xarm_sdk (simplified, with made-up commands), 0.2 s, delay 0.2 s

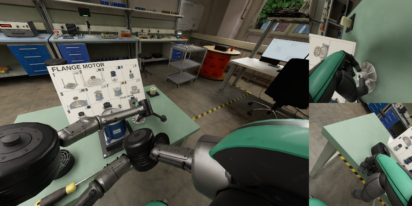R 265 196 29, 2 -9 -100, 99 16 1, 48, tips 15 15 124, 21 78 125, 4 78 125, -13 79 121, -27 81 109. L 535 -239 17, 28 29 -91, -73 68 -1, 8, tips 18 -30 107, 18 -62 109, 7 -43 71, -10 -40 63, -21 -40 57. Base. Head -33 32. Camera 136 -49 492, 62 -47 -63, -55 -83 8
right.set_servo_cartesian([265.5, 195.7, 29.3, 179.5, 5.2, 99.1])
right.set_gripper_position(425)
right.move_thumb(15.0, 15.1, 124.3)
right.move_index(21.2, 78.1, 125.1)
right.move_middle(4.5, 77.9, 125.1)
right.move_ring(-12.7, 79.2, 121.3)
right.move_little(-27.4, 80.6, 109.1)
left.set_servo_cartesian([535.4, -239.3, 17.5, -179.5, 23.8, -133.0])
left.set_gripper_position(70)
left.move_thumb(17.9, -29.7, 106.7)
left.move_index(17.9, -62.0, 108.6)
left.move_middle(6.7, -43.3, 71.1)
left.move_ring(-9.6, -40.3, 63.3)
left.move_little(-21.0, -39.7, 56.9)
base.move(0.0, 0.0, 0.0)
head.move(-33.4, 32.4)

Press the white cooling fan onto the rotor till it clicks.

right.set_servo_cartesian([265.6, 195.6, 29.2, 179.5, 5.2, 99.1])
right.set_gripper_position(427)
right.move_thumb(15.1, 14.8, 124.3)
right.move_index(21.1, 78.3, 125.1)
right.move_middle(4.5, 78.0, 125.1)
right.move_ring(-12.6, 78.8, 122.1)
right.move_little(-27.3, 80.4, 109.1)
left.set_servo_cartesian([535.5, -239.3, 17.1, -179.5, 23.8, -133.0])
left.set_gripper_position(0)
left.move_thumb(18.1, -35.5, 103.7)
left.move_index(19.3, -54.6, 104.8)
left.move_middle(6.7, -43.4, 66.8)
left.move_ring(-9.6, -40.3, 59.7)
left.move_little(-20.8, -39.5, 54.2)
base.move(0.0, 0.1, 0.0)
